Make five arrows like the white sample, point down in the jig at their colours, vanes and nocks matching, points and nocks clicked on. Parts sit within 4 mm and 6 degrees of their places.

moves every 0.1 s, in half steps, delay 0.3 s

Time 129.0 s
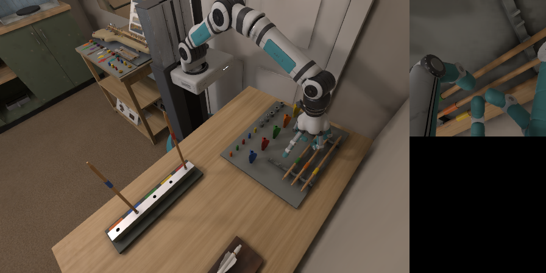C550 R579667371513599488571483431019t500483632i612464630m510514633r490514633l387464629e509575454

R501524499
R500522500
R500516500
R500510500t500502500i501500499m499498500r501499500
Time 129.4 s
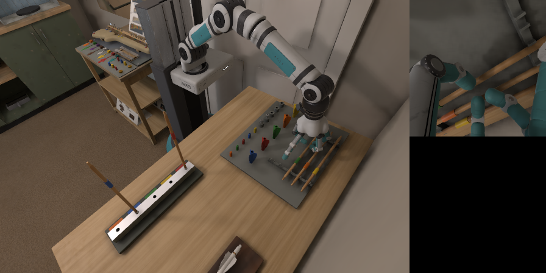C550 R579672371513598488570482431019t500483632i612464630m510514633r490514633l387464629e510577453

Rt500505500m497496500r503496500
R499500499m497496500
Rt500505500m497496500r503496500
Rt500505500i502499498m497496500r503496500
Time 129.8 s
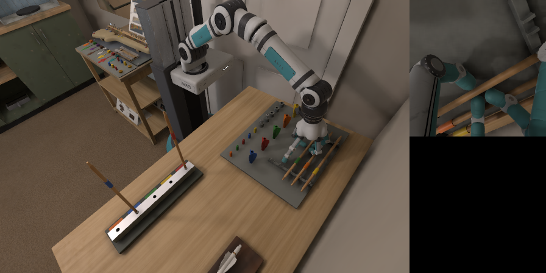C550 R579676371513598488570482431017t500483632i611464631m510513633r490514633l387464629e510578452

Rt500499500m498498500r501498500
Rt500505495i501500499m496495495r503495495l502500502
Rt500512489i497501502m493491489r507491490l505501504
R499496501t500517485i494502505m491488486r509488486l506502505
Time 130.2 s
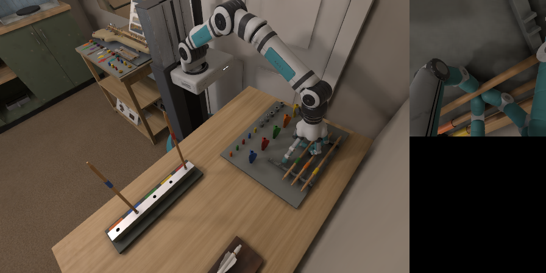C550 R579676371513598488570482431008t500488633i611464631m507510634r493510634l387464629e511578452

R499492501t500515487i493502505m492489488r508489489l506502505
R499484501t500514488i495501504m492489489l506502505
R497474500m492489490l506502505
R491456498i499500500l506502504
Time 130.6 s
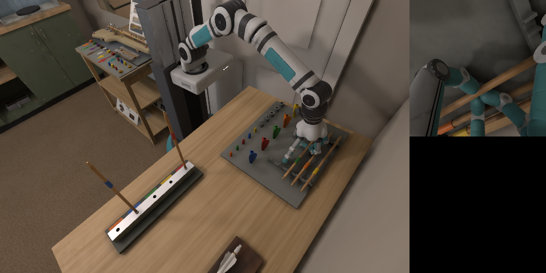C550 R580676371513598488570482431005t500490631i605466636m506508631r494509631l392465633e510578452

R484442491499500499500l506502504
R466430481496498499500i499500500l506502504
R447426472494498498500i496502503l507502504
R426424463490498496500i494502504l507502504
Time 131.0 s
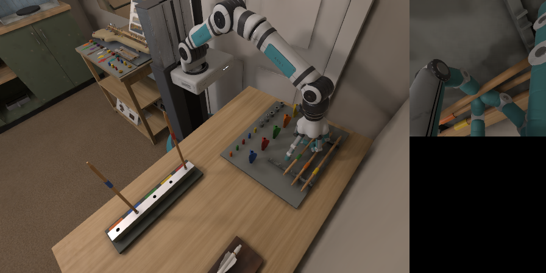C550 R579669370513598487570482431005t500490631i600467640m506509631r494509631l399467638e508575454

R411426456487498497500l507502504
R405428453486498498500i498501501l506502503
R404430455486498498500
R403428459483498498500i499500500r507489491
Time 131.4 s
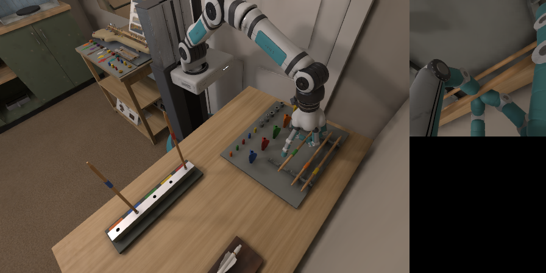C550 R566653363515597481571476434005t500490631i596469642m506509631r494509631l406469643e499566457

R403426459480498498500
R403428462479500500500i498501501
R403428462477500499500i497501501m492488489
R402428463476500500500
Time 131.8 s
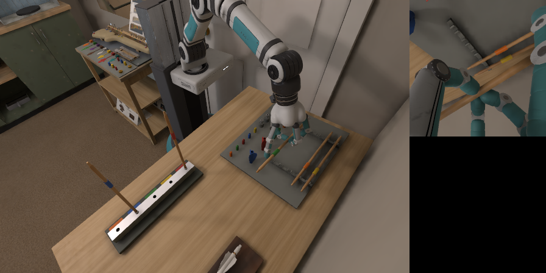C550 R546638353518594470572467439005t500490631i594470643m506509631r494509631l411471645e488558461

R400426465475500501500
R402428469473500503500i498501501
R401426470472500504500
R402428472471502506500
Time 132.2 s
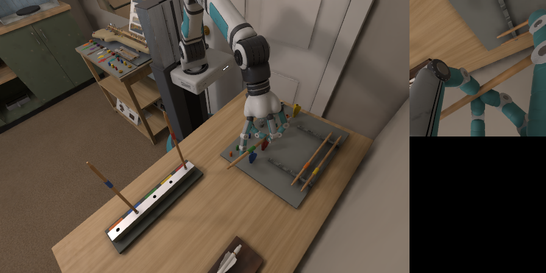C550 R525623344518587455572457445005t500490631i591471644m506508631r494508631l411471645e478552468

R401428473469502507500
R401426473469502510500
R399426475468504512500
R400428478465504512500
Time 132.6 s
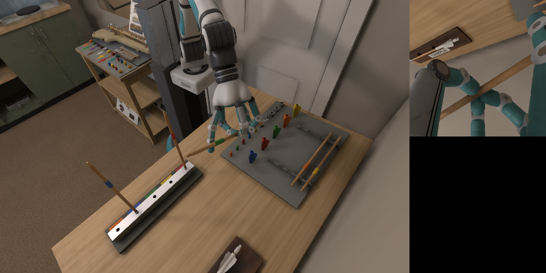C550 R503607337515576437573448455005t500490631i589471645m506508631r494508631l411471645e471548476

R398430479465504515500
R394438478464506516500
R391446478463508521500
R390466480463508523500
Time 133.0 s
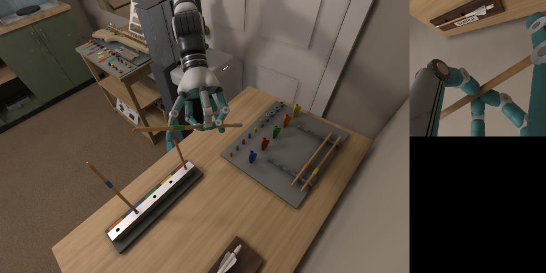C550 R482591330508560420577445467005t500490631i589471645m506508631r494508631l411471645e467546482

R388486481465508528500
R390522488469508532500
R398552498474506536500
R415578508477504538500
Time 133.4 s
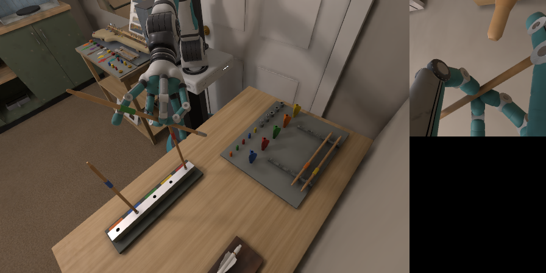C550 R458581325496537407584451477005t500490631i589471645m506508631r494508631l411471645e464546484

R434598517481504539500
R460612526484502536500
R481614531485500535500
R495602527489500530500
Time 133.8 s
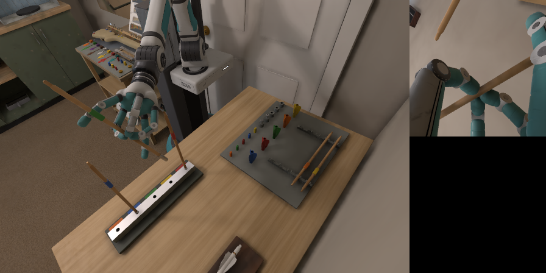C550 R438593325486516402594471482005t500490631i589471645m506508631r494508631l411471645e461547479

R498586517492500525500
R498566496493500517500
R496548478496500510500
R495532469
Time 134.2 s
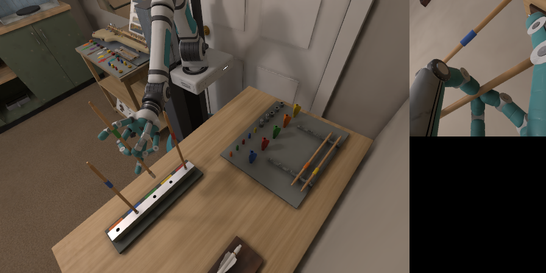C550 R434616330484504401598494483005t500490631i589471645m506508631r494508631l411471645e458551469

R496522472
R498516482
R500508492
R501502499
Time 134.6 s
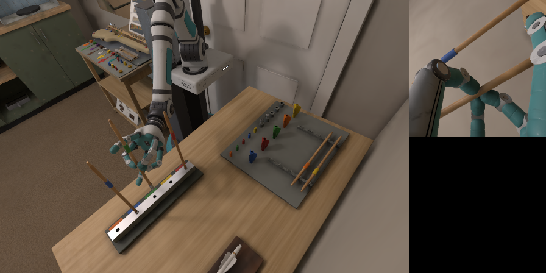C550 R433626325484500401599500484005t500490631i589471645m506508631r494508631l411471645e457557459

hold
hold
hold
hold
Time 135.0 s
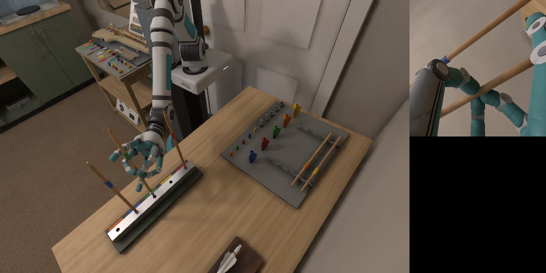C550 R433628323484500401599500484005t500490631i589471645m506508631r494508631l411471645e457558458

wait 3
R500498503
R500500500
R500504497
R500506497501500499500
R500508500
R501506501
R501508501
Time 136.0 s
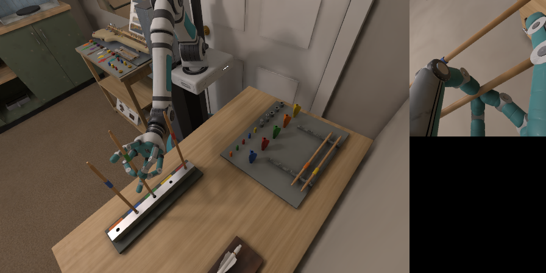C550 R433629322484501401599499484005t500490631i589471645m506508631r494508631l411471645e456559457

R499508501
R499508501501500501500t500514488m493488489
R500508503
R500508503
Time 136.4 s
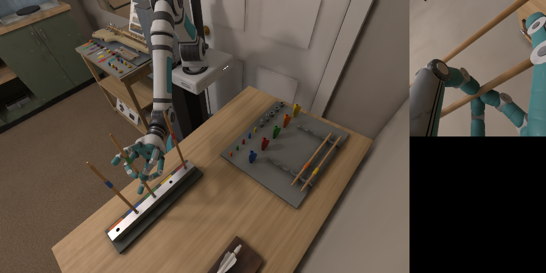C550 R433631322484501401599499484005t500490631i589471645m506508631r494508631l411471645e456559455

R500510503
R500508503
R501506501
R501502501
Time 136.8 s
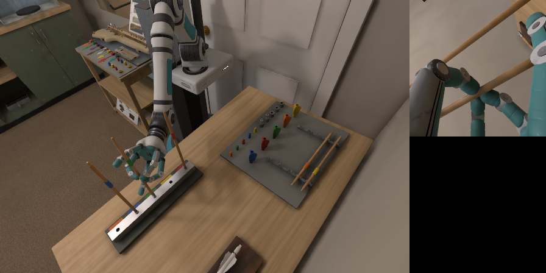C550 R433634322484502401599500484005t500490631i589471645m506508631r494508631l411471645e456560454

R500500503
hold
hold
hold
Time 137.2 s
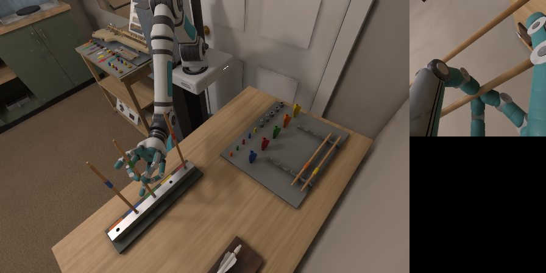C550 R433635322484502401599500484005t500490631i589471645m506508631r494508631l411471645e456561454

R500502500
R500504500
R501506501
R501506501t500511491m495490492r505492494
Rt500504497m498496497r502497498
Rt500499500m499500500r500499500
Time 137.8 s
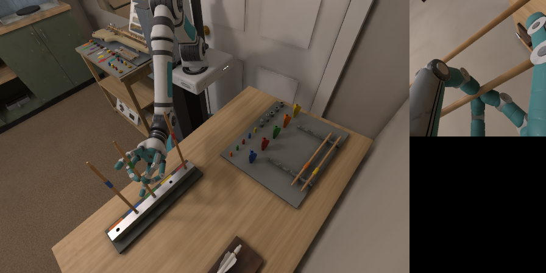C550 R433636322484502401599500484005t500490631i589471645m506508631r494508631l411471645e456561453

R500498503m500501500r500501500
Rt500500499r500501499
Rt500500499m501501499r499501499
Rt500498499m501502499r498502499
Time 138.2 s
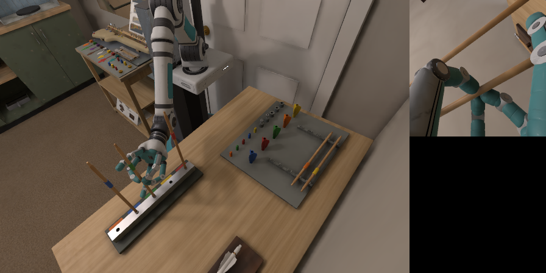C550 R433637322484502401599500484007t500488632i589471645m507509632r494509632l411471645e456562452

Rt500496499m502502499
Rr499502500
Ri508497496m502502501r499502501l492497496
Rt500499501i513495492m501502501r499502501l485495491
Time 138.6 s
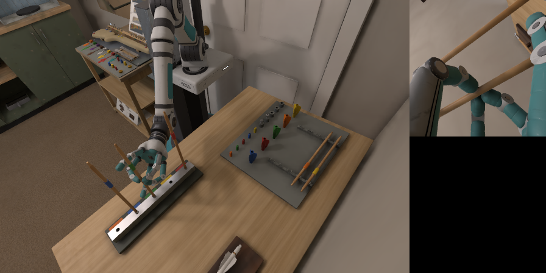C550 R433637322484502401599500484011t500486631i589471645m508511631r492511631l411471645e456562452

Ri513495492m501502501l482494489
R500498503t500499502i513496491r499501501l486496490
R500498506i511497492r499501501l490497492
R500498508i509497493l494498495
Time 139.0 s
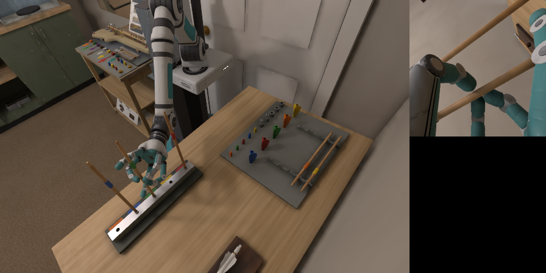C550 R433637322484502401599500484016t500483631i597468641m509513632r491513631l402468640e456562452

R502496518i507498495l495499496
R504490528499500499500
R505470537498500493500l499500499
R503446535496500486500t500499500m501502501r499501501
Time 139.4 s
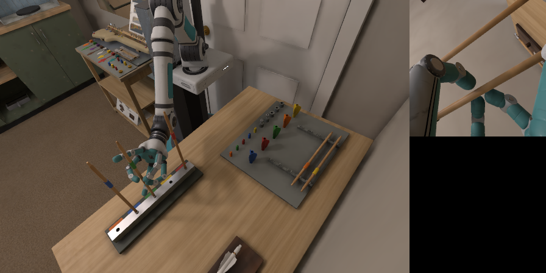C550 R433637323484502401599500484018t500482633i610464632m510514632r490514632l389464631e456561453

R500418530494502476500i501499498
R498396520493504469500i502499498r499501500
R498378511492504464500l498499498
R499372507491502459500i503499497
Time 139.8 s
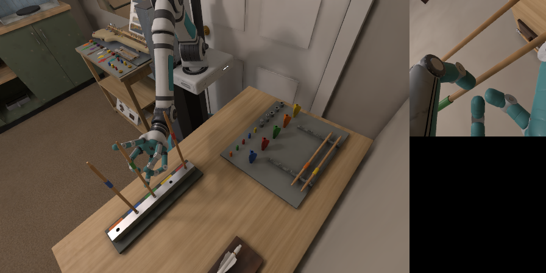C550 R434629330483501401598492483020t500482633i611464631m510514632r490514633l388464630e458554463

R504370504491500459500i501500499
R513372501491500459500
R528376501493498459500i502500498
R547384501496494459500
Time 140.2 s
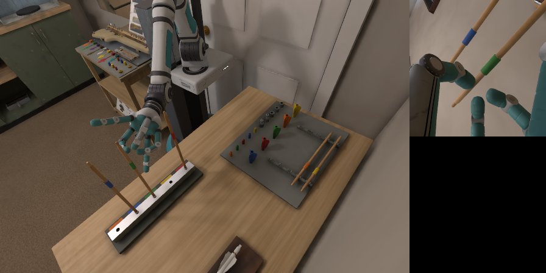C550 R434604332482500402592464483021t500481633i612463630m511515633r489515633l388464630e461547479

R567404506502490462500i503499497
R584428511509486463500
R600462520519484466500
R608494529528482471500
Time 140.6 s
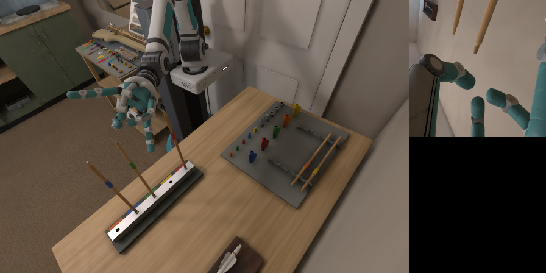C550 R442578332484501401577437487021t500481633i611464631m511515633r489515633l387463629e464544490

R608522538533482478500
R604542542537482482500
R602560545540484488500
R598570549541486491500
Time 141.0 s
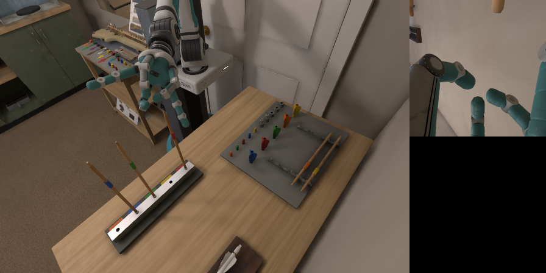C550 R463573337498519402561423484021t500481633i612464630m511515633r489515633l387463629e465543499

R590578553541488493500
R584580553542488495500
R580582555541488496500
R577582558540488498500
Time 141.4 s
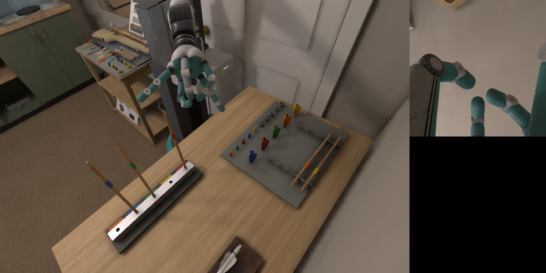C550 R485587347511546412557424467021t500481633i612464630m511515633r489515633l387463629e466543502

R576582562540490500500
R573582565540492503500
R572582567539492505500
R571580568537492503500
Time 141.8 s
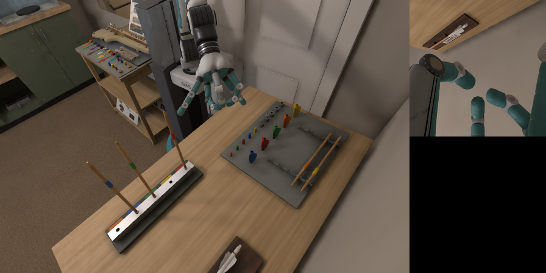C550 R502605360519569430558435451021t500481633i612464630m511515633r489515633l387463629e467543500

R569580570536494505500
R569578572536494508500
R568576574535494509500
R565574577533496511500
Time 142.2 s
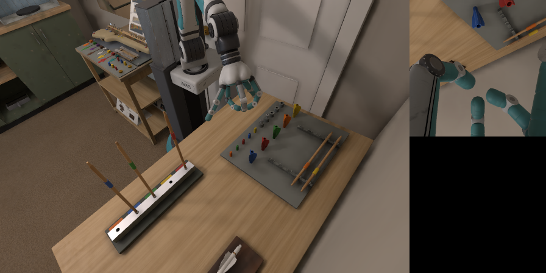C550 R518623375519586453562452438021t500481633i612464630m511515633r489515633l387463629e470544496

R564574581532496512500
R563572583532496512500
R557570580529496512500
R550568576523496513500
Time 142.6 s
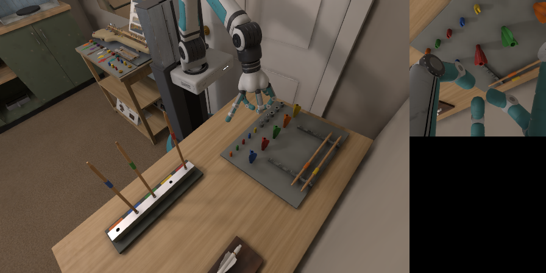C550 R533640392513596476567474431021t500481633i612464630m511515633r489515633l387463629e477545489

R538564563518496510500
R525556544512498508500
R511540523507498504500
R503524508
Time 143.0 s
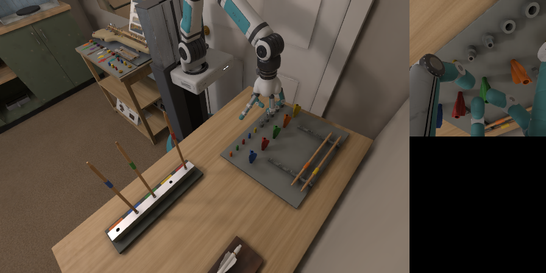C550 R545655410503600495571494430021t500481633i612464630m511515633r489515633l387463629e485548483

R499510501
R497502500
hold
hold
